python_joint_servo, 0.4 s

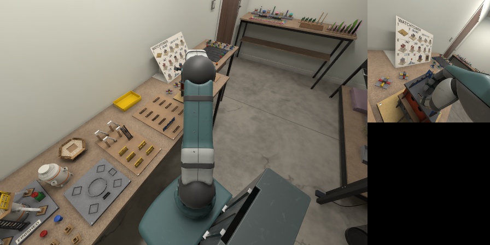R joints 46 40 80 15 14, 575 -498 175, 21 -1 -98, 54 -83 12, 14, tips 15 32 124, 24 61 125, 6 62 125. Torso joints 643. Base. Head -45 50. Camera -6 119 732, 45 -45 -77, -71 -71 0
arm.servo_j([0.800, 0.692, 1.398, 0.266, 0.248])
arm.gripper.move(0.014)
arm.move_thumb(0.015, 0.032, 0.124)
arm.move_index(0.024, 0.061, 0.125)
arm.move_middle(0.006, 0.062, 0.125)
torso.move(0.643)
base.move(0.000, 0.000, 0.000)
head.move(-0.785, 0.874)

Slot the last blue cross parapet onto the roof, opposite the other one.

arm.servo_j([0.745, 0.581, 1.663, 0.100, -0.003])
arm.move_index(0.024, 0.061, 0.126)
